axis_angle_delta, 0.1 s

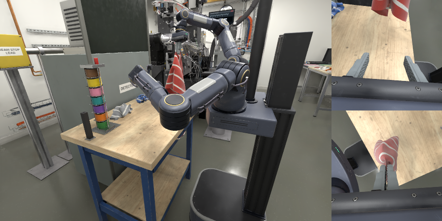R 429 -111 1229, 5 24 -97, 92 -39 -5, 2. L 442 154 1015, 0 -82 -58, -100 0 0, 70. Base. Camera 20 907 1247, 42 -83 -37, -90 -44 -3

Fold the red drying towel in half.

right position: 0.0 0.1 0.4; rotation: -0.02 0.14 -0.99 8.6; gripper: 0.4
left position: 0.0 -0.2 -0.2; rotation: -1.00 0.09 -0.01 1.6; gripper: 7.1
